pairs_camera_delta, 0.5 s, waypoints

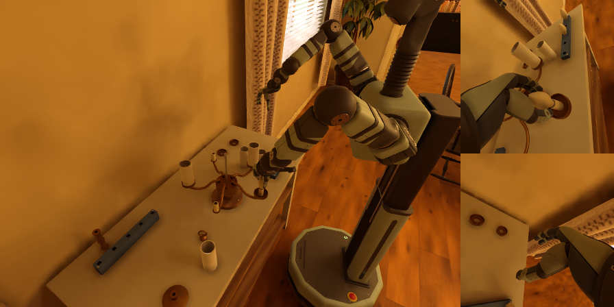R 172 -250 1243, 2 80 60, -49 -51 71, 68, tips 13 -1 104, 20 79 105, 6 80 105, -8 34 55. L 130 113 973, 4 80 59, 23 57 -79, 39, tips 12 -13 104, 20 -65 105, 5 -65 105, -8 -34 53. Base. Camera 1642, -2 -80 -60

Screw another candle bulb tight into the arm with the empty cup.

R: position x=+0 y=+0 z=+0 grip=+1 thumb thumb_x=+0 thumb_y=-1 thumb_z=+0 index index_x=+0 index_y=+0 index_z=+0 middle middle_x=+0 middle_y=+1 middle_z=+0 ring ring_x=+0 ring_y=+0 ring_z=+0 | L: position x=-1 y=+0 z=-1 rotation rx=-2.1 ry=-43.7 rz=-31.2 grip=+1 thumb thumb_x=+0 thumb_y=+1 thumb_z=+0 index index_x=+0 index_y=+0 index_z=+0 middle middle_x=+0 middle_y=+0 middle_z=+0 ring ring_x=+0 ring_y=+0 ring_z=+2 | base forward=+0 left=+0 turn_left=+0.0
